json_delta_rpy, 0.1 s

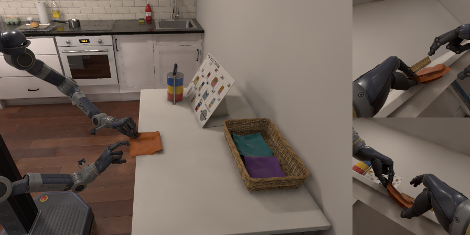R 550 -68 846, 87 42 -26, 23 11 97, 85, tips 14 -3 124, 24 97 126, 6 97 125, -10 40 66, -21 39 60. L 589 36 860, 72 -46 -52, -45 28 -85, 0, tips 16 -35 126, 26 -48 125, 9 -51 128, -10 -42 56, -22 -42 51. Base. Camera 717 -930 1604, 7 83 -55, 100 -8 0

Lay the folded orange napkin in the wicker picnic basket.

{"right": {"position": {"x": 5.4, "y": 3.1, "z": -1.2}, "rotation": {"roll": 0.4, "pitch": -1.3, "yaw": -1.0}, "grip": 0.92, "thumb": {"thumb_x": 0.9, "thumb_y": -2.1, "thumb_z": 0.0}, "index": {"index_x": 0.1, "index_y": 2.2, "index_z": 0.0}}}
